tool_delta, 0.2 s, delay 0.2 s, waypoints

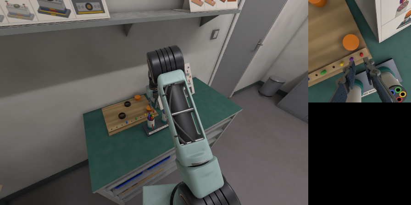R -7 623 619, -3 100 6, 95 1 30, 24. Base. Camera 735, 0 69 72, 100 0 0

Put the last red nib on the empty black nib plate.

R511506525500503492500 B501500500
